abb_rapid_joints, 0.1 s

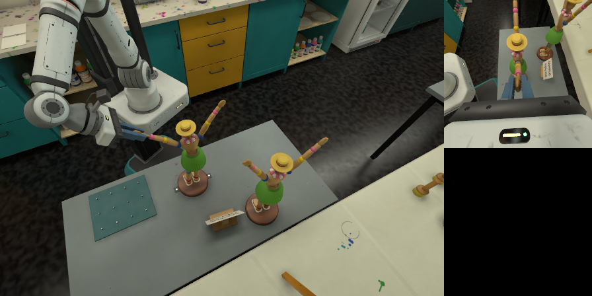R joints 54 11 106 38 86 50, 406 -235 1144, 32 61 -72, 90 -43 4, 14. Torso joints 487. Base. Camera 843 -414 1662, -35 46 -82, 79 61 1
MoveAbsJ [53.5,11.3,106.0,38.5,86.3,50.2], vmax, fine, tool0;
g_MoveTo 13.8;
Set_torso [486.6];
Set_base [0.0,0.0,0.0];

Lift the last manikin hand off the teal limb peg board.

MoveAbsJ [53.3,11.2,106.6,38.6,85.7,50.1], vmax, fine, tool0;
g_MoveTo 0.0;
Set_base [-0.2,0.0,0.0];
